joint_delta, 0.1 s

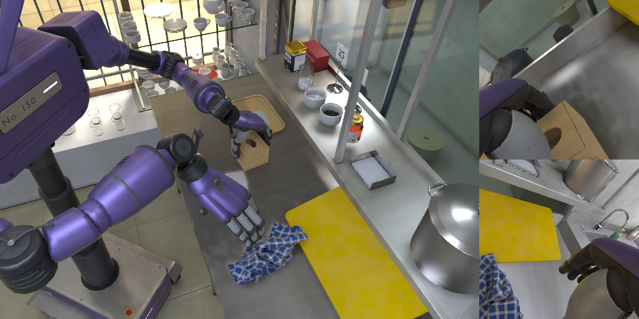R joints 93 13 -92 92 -125 82 -98, 813 38 368, 0 0 -100, 100 0 0, 168, tips 26 -18 216, 37 182 218, 7 183 219, -22 184 213, -49 181 180. L joints 15 53 -25 116 18 -97 82, 644 604 111, -3 0 -100, -61 -79 2, 124, tips 27 -6 218, 37 -156 219, 7 -156 219, -22 -156 213, -48 -157 190. Torso joints 670. Camera 1171 -641 1476, -29 62 -73, 91 42 -1

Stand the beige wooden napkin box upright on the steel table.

R500499500497502500497500 L546471489439481527473485t498483501i500508501m500504500r500502500l501500500
